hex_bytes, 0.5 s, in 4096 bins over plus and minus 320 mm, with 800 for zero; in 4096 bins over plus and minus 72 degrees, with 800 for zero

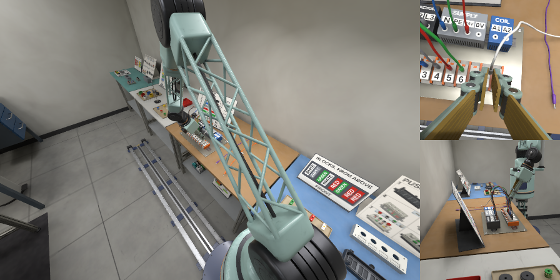R -65 739 797, 39 87 30, 65 -3 -76, 8. Base. Head -20 44. Camera 861, 0 70 72, 100 0 0

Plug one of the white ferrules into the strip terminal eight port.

7E17E38538057F380CFFF800800800800800
